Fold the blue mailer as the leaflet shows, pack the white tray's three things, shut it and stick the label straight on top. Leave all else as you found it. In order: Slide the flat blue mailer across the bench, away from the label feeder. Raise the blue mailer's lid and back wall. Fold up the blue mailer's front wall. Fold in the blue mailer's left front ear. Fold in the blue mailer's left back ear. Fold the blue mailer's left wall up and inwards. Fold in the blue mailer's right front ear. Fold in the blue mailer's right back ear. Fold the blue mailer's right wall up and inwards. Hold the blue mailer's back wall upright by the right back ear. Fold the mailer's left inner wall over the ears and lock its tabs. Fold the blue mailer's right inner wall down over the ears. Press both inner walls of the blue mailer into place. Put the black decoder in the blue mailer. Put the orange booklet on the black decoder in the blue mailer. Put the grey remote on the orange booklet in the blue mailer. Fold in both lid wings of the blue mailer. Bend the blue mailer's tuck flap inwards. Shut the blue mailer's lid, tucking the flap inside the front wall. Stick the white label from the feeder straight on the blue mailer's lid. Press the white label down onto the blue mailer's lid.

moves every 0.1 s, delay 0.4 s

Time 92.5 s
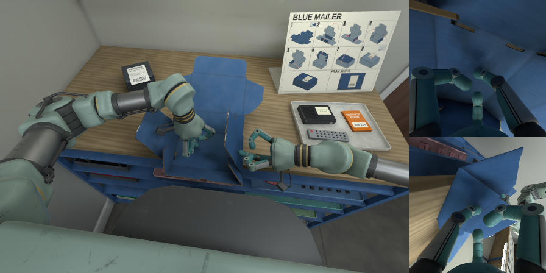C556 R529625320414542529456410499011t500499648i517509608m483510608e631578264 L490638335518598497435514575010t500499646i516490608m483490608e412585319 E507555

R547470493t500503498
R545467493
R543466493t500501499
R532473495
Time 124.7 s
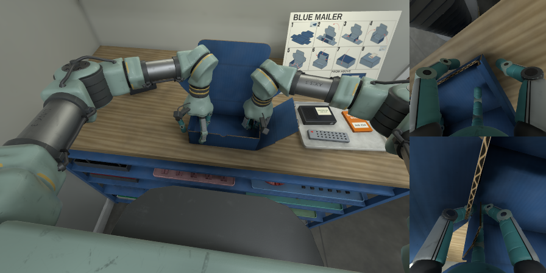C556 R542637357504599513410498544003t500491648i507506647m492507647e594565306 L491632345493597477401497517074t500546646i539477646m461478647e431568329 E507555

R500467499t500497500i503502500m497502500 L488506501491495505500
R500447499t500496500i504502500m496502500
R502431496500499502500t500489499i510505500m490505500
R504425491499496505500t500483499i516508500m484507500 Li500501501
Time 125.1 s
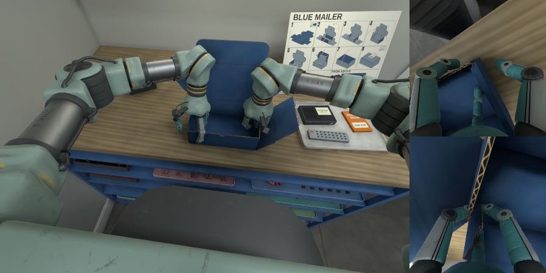C556 R542635356504599513410498544006t500489648i508506647m492508647e595564306 L487634346490594467401494512074t500546646i539477646m462478646e433569329 E507555

R511427479499489514500t500478499i522511500m478510500 L497503498i499501501m497501502
R519434468500482522500t500477499i523512499m477511499
R533449460501479528500i517509499m484508499 L498503498499499501500m496502501
R546465457502481529500 L498503498m495502501
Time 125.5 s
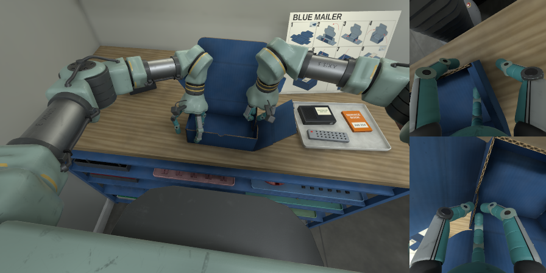C556 R542618356502599513410496543025t500478647i516510647m483512647e597553306 L486634346489593464401493510075t500546646i540477646m463477646e434568329 E507555

R557485459502486527500i504502500 Li498501500
R564501462502491524500 Li497501500m494502502
R567513465502494521500
R567522467503496520500 Lm494502502
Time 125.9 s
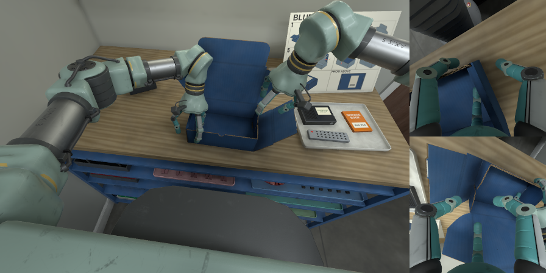C556 R550600346475596511407473525072t500456646i538522646m462522647e616551292 L486634347490593464401493510075t500546646i540477647m463477646e434569329 E507555

R558536475504498522500 Lm493502501
R545550484504499523500 Li498500499
R516557494504500520500e504530478
R488553502503500515500 Lm493502501
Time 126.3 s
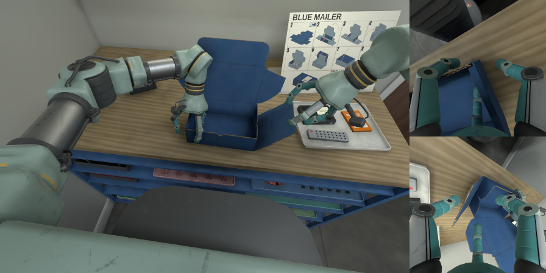C556 R566601336453588510414452517074t500455646i539522647m461523646e630556274 L486634347490593464401493510074t500546646i539478647m463477646e433569330 E507555

R469532505503501510500 Li499499500m492502502
R462508505502500506500 Lm492501501
R462490504501501505500 Lm491501501
R462481504501500504500 Li499499500
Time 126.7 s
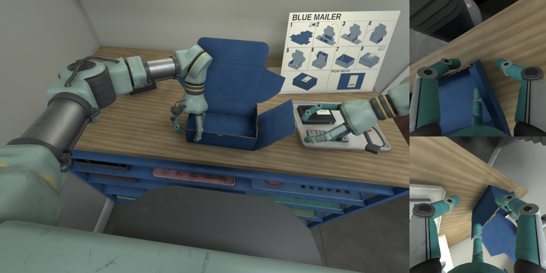C556 R577617332433573512428432514074t500455646i539522647m461523646e636567257 L485634347490593464401493510073t500546646i538479646m463478646e433569330 E507555

R462481504501500504500 Lm490501501
R460482505501500504500 Li500499500
R459485505501500504500
R459488505502500503500
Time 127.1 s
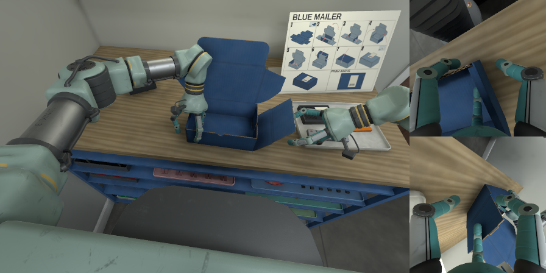C556 R567619333429569514432427513074t500455646i539522647m461523646e635570259 L486634347490593464401493510073t500546646i538478646m463477646e433568330 E507555

R462496504508498499500 Lm489502501
R467503504516495495500 Lm489502502
R473511503524493491500
R477515503529492490500
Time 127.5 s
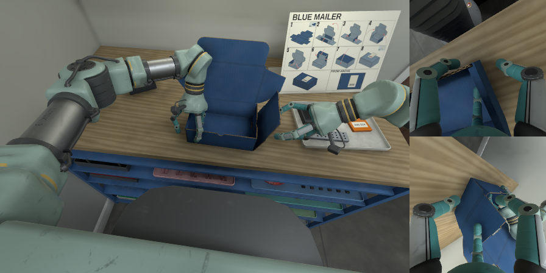C556 R554614335426565514436424512074t500455646i539522647m461522646e632571265 L486634347490593463401493510074t500546646i539477646m463477646e433568330 E507555

R481517502531493488500 Lm488502501
R484518502531495488500
R487517506525499490500m502501501 Li500500501
R490515510517501494500 Lm487501501
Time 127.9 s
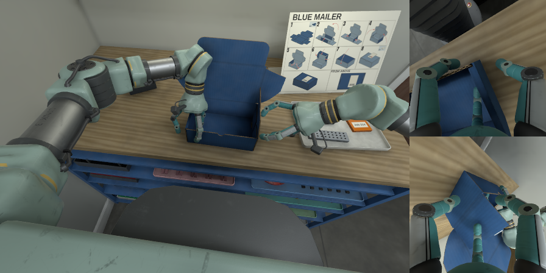C556 R545616337429566524431428493074t500455646i539522647m460522646e630574267 L486634347490593463401493510074t500546646i539477646m463478647e433568330 E507555

R493511510509502497500m504500501 Li500500501
R496507507504502499500m503499500
Rm503498500 Lm488499501
Rm504497500 Li500500499m489498501
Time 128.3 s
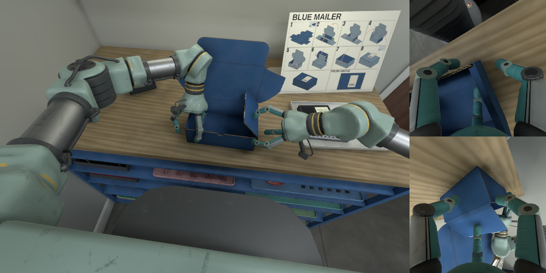C556 R542621339435565539425440473076t500455646i539522647m459523647e630576266 L486634347490593463401493510074t500546646i539477647m462478647e433568330 E507555

Rm504496500
Lm489497501
R499501500498501499500i498499500m504495499 Lm489496501
R494502501492505496500
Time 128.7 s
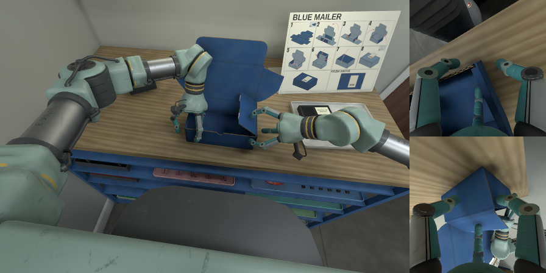C556 R541623341436563544424443470076t500455646i540523647m460525647e629579266 L486634347490593463401493510074t500546646i539477647m460480647e433568330 E507555

R488503501486510492500m504495499e487495527 Lm489495501
R485503502481514488500m504495500 Lm490495501
R485502502479515485500i498499500
R487500502479515482500m501497500 Lm490494501
R489500502479514480500
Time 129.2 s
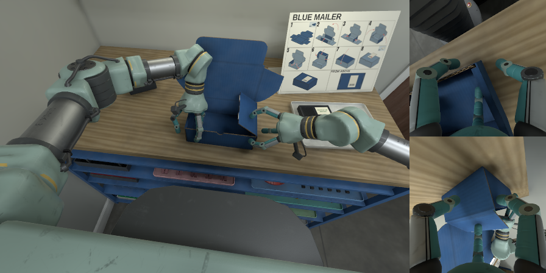C556 R541623341437564544423443472075t500455646i540523647m461524647e629579267 L486634347490593464401493510074t500546646i539477646m460480647e433568330 E507555

R491499501479513478500m499499500 Lm489494501
R492499501479512477500i497500500m499500501 Lm489494501
R493500502478511478500i497501500m499500501 Lm489493501
R493502502476511480500m499501501
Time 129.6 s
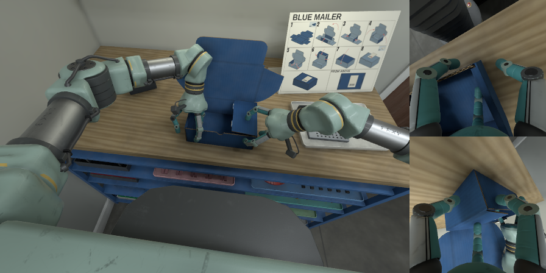C556 R537624341454581536412452496072t500455646i540522647m464520646e620575282 L485634347490593464401493509074t500546646i539477646m461479646e433568330 E507555

R495503502474508484500m499501501
R497506503473504487500i496502500
R500508503472499491500m499500500
R503511504471496494500m499499500 Lm489493501
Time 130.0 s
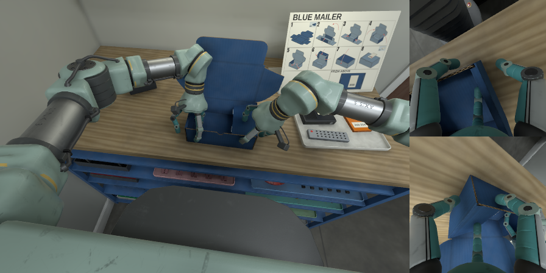C556 R535625341477595521405474516073t500455646i540521647m462521647e608567297 L486634347490593464401493509074t500546646i539477646m461479646e434568330 E507555

R505514504471494493500i496502500
R507517504473493492500i495501500
R506513503480495493500m499498500
R504507502489497495500
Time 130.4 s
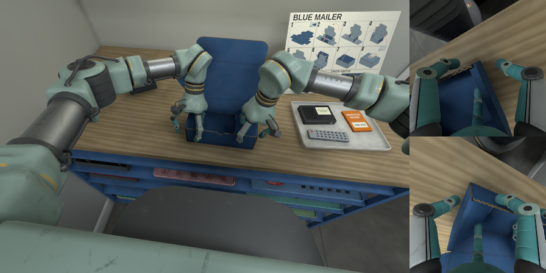C556 R535627341490599498403491523074t500455646i540522647m461523647e600563304 L486634347490593464401493509075t500546646i539477646m461478646e434568330 E507555

Rm499497500
Ri494498499
Ri493498499m500497500
Ri493497499
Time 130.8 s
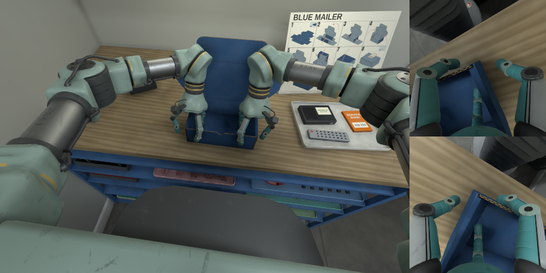C556 R536632342499595469401505517076t500455646i541525647m461524647e585561312 L486634347490593464401493509075t500546646i539477646m461477646e434568329 E507555

hold
R503499499i493497499
R506499497498501498500
R509498496497501497500i493497499m501498499
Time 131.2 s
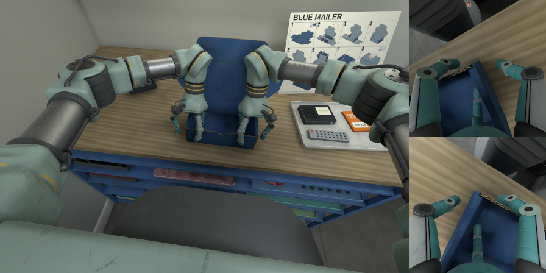C556 R537632342501594467401506515076t500455646i540524647m460523647e584561312 L486634347490593464401493509075t500546646i539477646m461477646e434568330 E507555

R512498495i494496499 Lm489495501
R513498496m502497499
R514498496i497497500
R514499496m503494500
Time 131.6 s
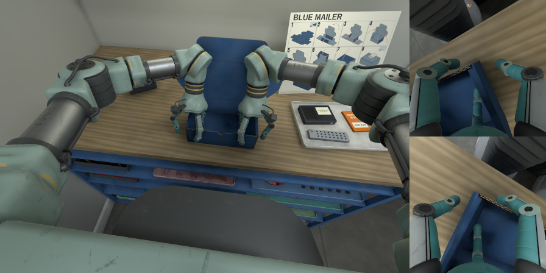C556 R537632342501594467401507515075t500455646i539524646m460523647e585561312 L486634347490593464401493509075t500546646i539477646m461477646e434568330 E507555

R514500496499504499500i498498500m504492500
R513500496499508499500i499498500 Lm489499501
R511501496499511499500i500499500m505489500 Lm490501502
R510502495499512499500m506488500
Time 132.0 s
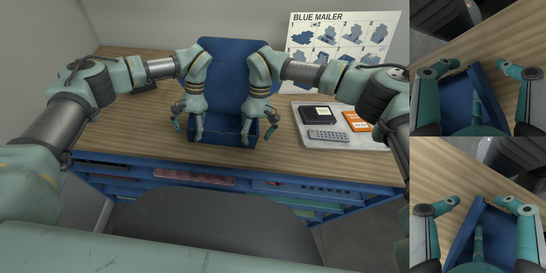C556 R540632340503594465402509515075t500455646i536522646m459527646e586560311 L486634347490593464401493509076t500546646i539477646m461475646e434568329 E507555

R508503495499511499500i500500501m506487500 Lm491503502
Ri500500501m506484499 Lm491504502
R506503496499506499500i499501500m505482499
Rm505481499 Lm492506501
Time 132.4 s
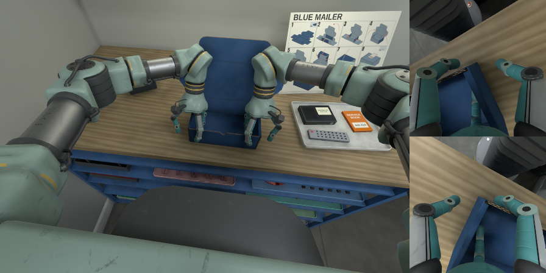C556 R543632340501594465403509521076t500455646i537521646m460531646e590561310 L486634347490593464401494510077t500546646i539477646m460471646e434568329 E507555

Ri498502499m504480499 Lm492506501
Ri498503499m504479499 Lm492507501
Ri498503500m504478499 Lm492508501
Ri498503500m503477499 Lm492509501
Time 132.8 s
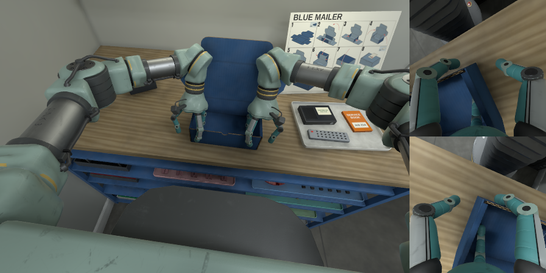C556 R543632339498594466404508527076t500455646i539520647m463532646e591562309 L486634347491593464401494510077t500546646i539477646m461472647e434568329 E507555

Ri497503500m503476498 Lm492510501
Ri497503500m503475498 Lm492510501
R505501498498501498500i497503500m503474498
R502499499498496498500i497503500m503473498 Lm492508500
R500497501498490497500i497503500m502474497
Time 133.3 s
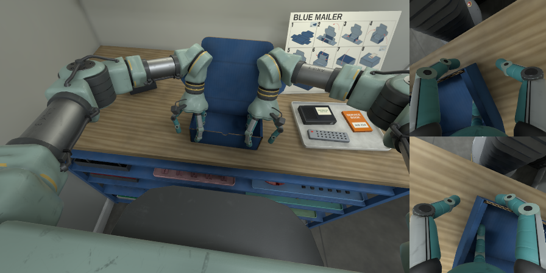C556 R543632339497594466404507527076t500455646i540521646m463531646e592562309 L486634347491593464401494510076t500546646i539477646m461474647e434568329 E507555

R503497501498491497500m501474497
R508497499m501476496
R513498498 Lm492505501
R516499497i499500500m501480496 Lm492505501
